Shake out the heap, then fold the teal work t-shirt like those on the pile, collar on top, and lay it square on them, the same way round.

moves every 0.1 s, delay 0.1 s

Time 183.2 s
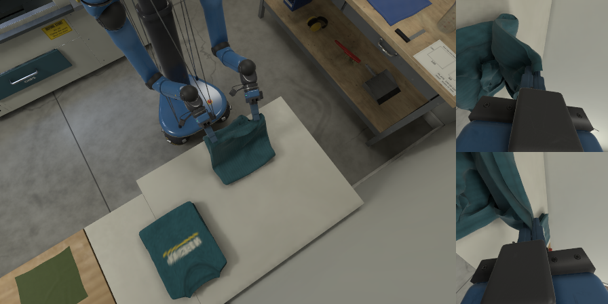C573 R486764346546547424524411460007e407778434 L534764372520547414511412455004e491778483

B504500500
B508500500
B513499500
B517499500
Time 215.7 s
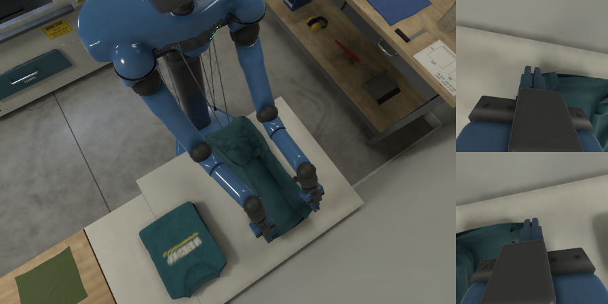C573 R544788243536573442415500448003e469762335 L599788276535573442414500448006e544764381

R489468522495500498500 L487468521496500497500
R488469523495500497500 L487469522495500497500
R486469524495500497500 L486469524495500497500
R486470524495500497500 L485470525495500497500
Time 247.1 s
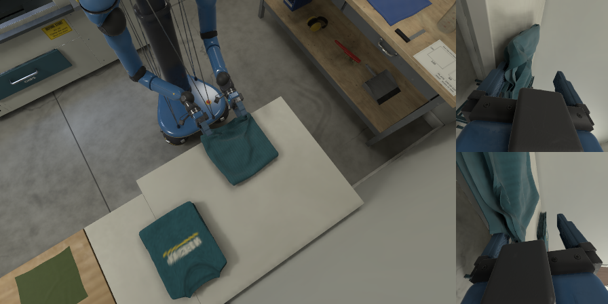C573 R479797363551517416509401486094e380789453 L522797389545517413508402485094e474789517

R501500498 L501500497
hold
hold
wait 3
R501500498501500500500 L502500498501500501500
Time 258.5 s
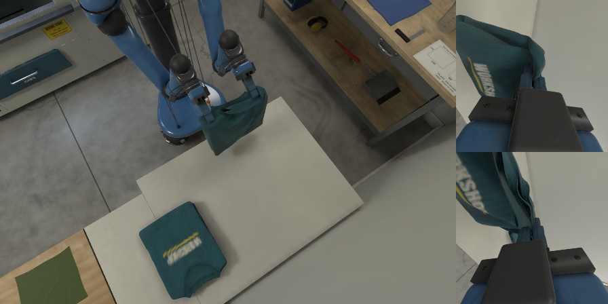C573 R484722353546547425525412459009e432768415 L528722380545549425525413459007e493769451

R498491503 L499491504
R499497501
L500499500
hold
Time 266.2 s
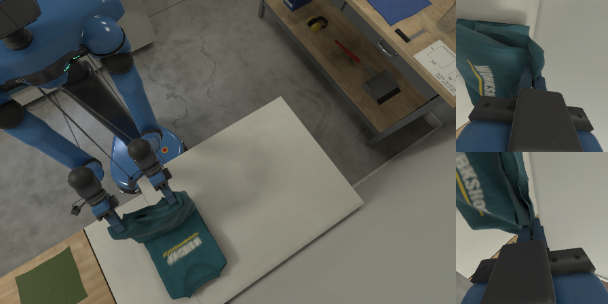C573 R405739250543558430530418451009e347772317 L450740276543557430530418451007e412774357

R507507488503500502500 L506507490503500502500
R507506488503500501500 L506506490503500502500
R506504491503500501500 L505503492502500501500
R504503494 L503502495502500501500
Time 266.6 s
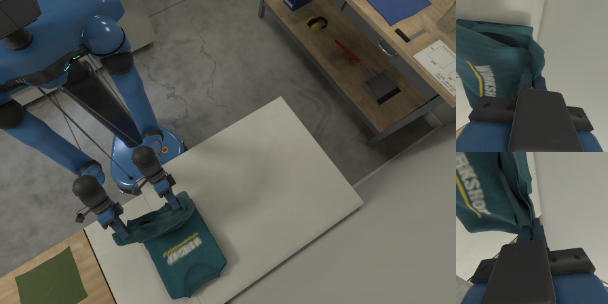C573 R408742245541562433532421447009e348770314 L453743271541562433532421447007e414771354

L502501498
R500499500500500500500
hold
hold
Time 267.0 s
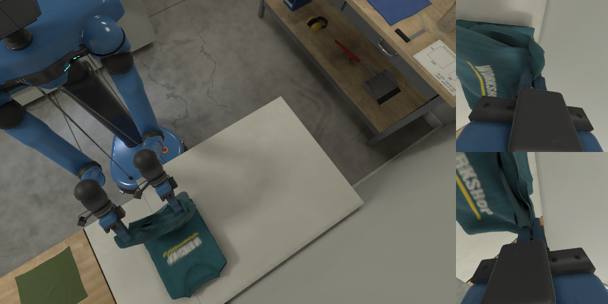C573 R409742244541563434533422446009e348769313 L454743270541563434533422446007e414771353

hold
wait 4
B502500500
B506500500
L500500500 B513501500
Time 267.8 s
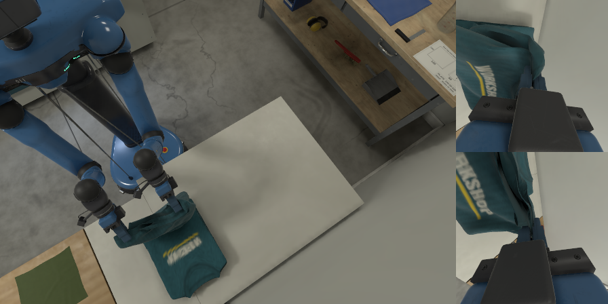C573 R409742244541563434533422446009e349769312 L454743270541563434533422446007e415771352

B520501501
B525500501
B528500500
B530501500
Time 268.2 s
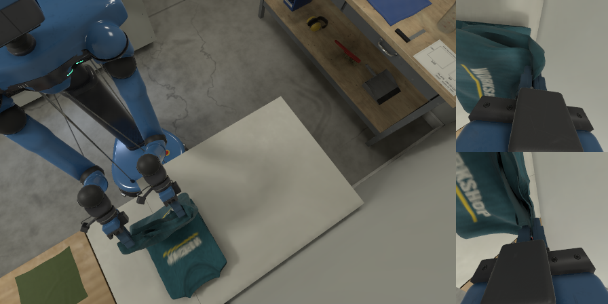C573 R415742236541563434533422446009e355769304 L459743262541563434533422446007e421771344

B529501501
B526500501
B521500500
B516500500
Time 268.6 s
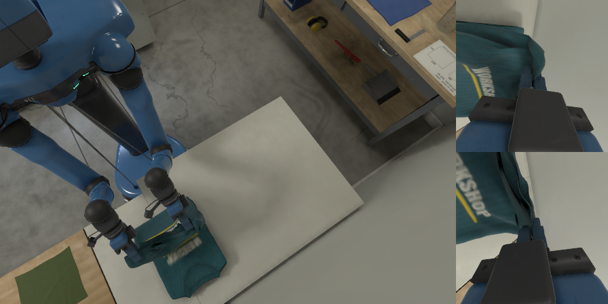C573 R421743226541563434533422446009e360769296 L465744253541563434533422446007e426771336

R499498502 B510500500
hold
hold
hold
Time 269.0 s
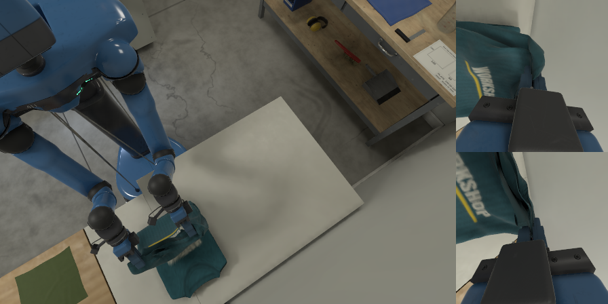C573 R424743222541563434533422446009e363769292 L468744248541563434533422446007e428771332

hold
hold
hold
hold
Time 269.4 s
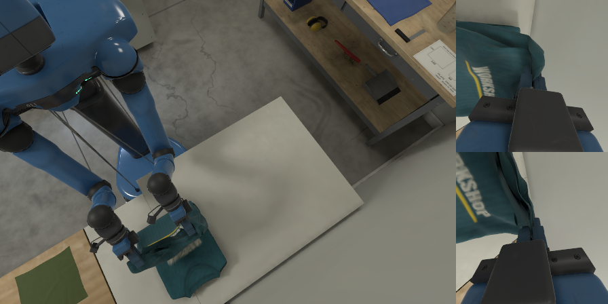C573 R424742223541563434533422446009e363769292 L468743249541563434533422446007e428771332

hold
hold
R502503498502500501500 L502503498502500501500
R504508493504500502500 L504508494504500502500
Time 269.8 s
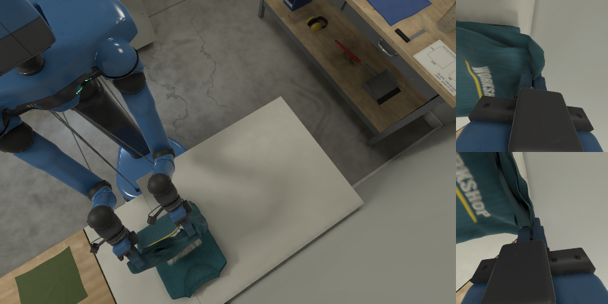C573 R424742223541563434533422446009e363769291 L468743249541563434533423446007e429771332

R506513489505500504500 L506513491505500504500
R508517487507500505500 L508516489507500505500
R509518487508500505500 L508517488508500505500
R508518488508500505500 L508517488507500505500
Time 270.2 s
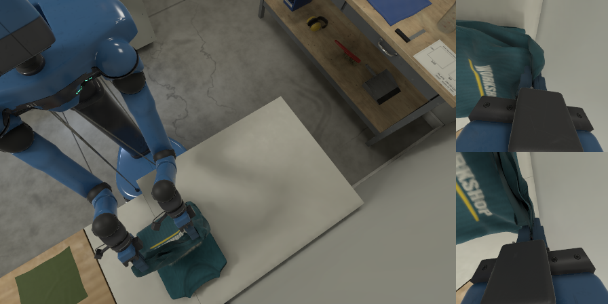C573 R427749217537571440538430439009e365765287 L471750244537571440537430439007e431767328

R507518488508500505500 L508518489507500505500
R507519488508500505500 L507518489508500505500
R507519488508500504500 L507519488508500505500
R507519488508500504500 L507519488508500505500
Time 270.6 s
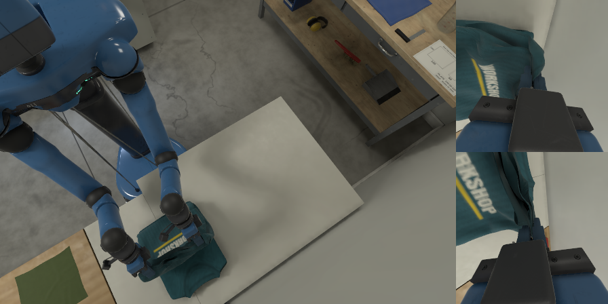C573 R430756213531580449542440432009e367761283 L474757240532580448542439432007e433764325

R507519489508500505500 L507519489509500505500
R507519489508500505500 L507519489509500505500
R507519490508500505500 L506520490508500505500
R506520490508500505500 L506520490508500505500
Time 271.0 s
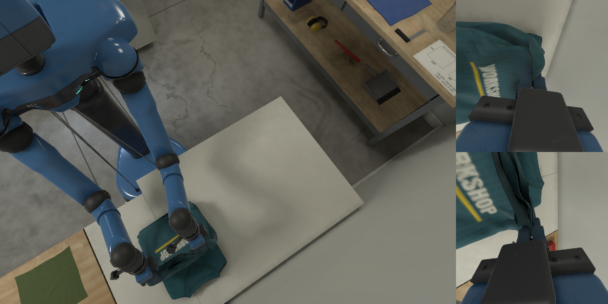C573 R433765207525588459546452425009e369755278 L477766234525588460546453425007e437757320

R505520491508500505500 L506520490508501505500
R505520492508500505500 L505520491508501505500
R505520492509500505500 L504521492508500505500
R504520493509500505500 L504520493508500505500
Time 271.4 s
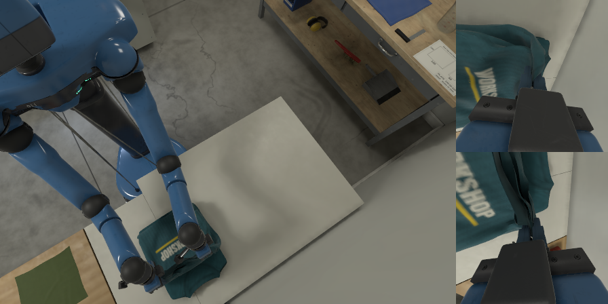C573 R436775203518594471549466420009e373747273 L480776230518594471549466419007e440749315

R503516495507500504500 L503516495507500504500
R502511497504500503500 L502510498505500503500
R500504499 L501504500502500502500
R499500501501500500500
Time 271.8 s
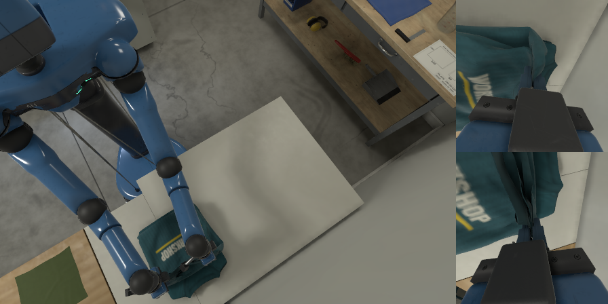C573 R438783200511598482551479417009e376736268 L481783227511598482551479417007e443740310

hold
R500499501500500500500 L499500500
R500500500
L500500500
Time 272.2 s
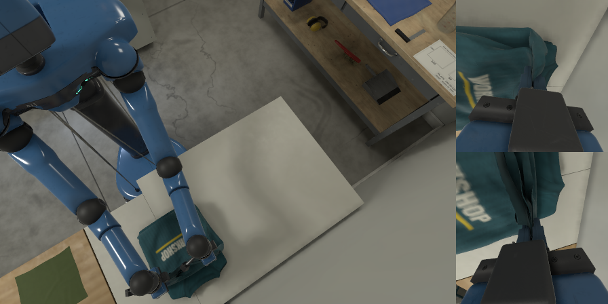C573 R437783200511598482551479417009e376736268 L481783227511598482551479417007e443740310

hold
hold
hold
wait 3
R501502499 L501502499
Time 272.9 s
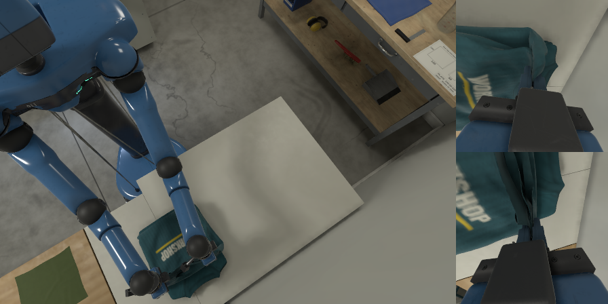C573 R437783200511598482551479417009e376736268 L481783227511598482551479417007e443740310

R502504498 L502504497
R503506495 L503506495
R504509494 L503509494
R504510493 L504510493
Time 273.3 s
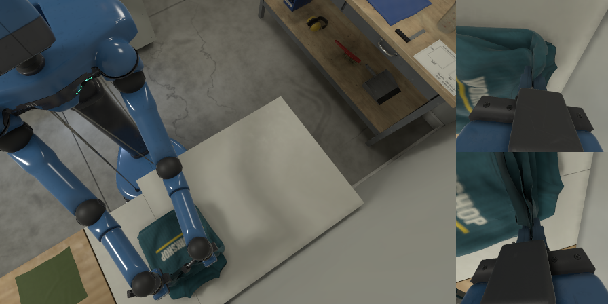C573 R439785199511598482551479417009e377733267 L482786226511598482551479417007e444738309

R504509493499500500500 L504509493499500499500
R503507495498500499500 L504507495
R502505497 L502506497
L501502498499500500500
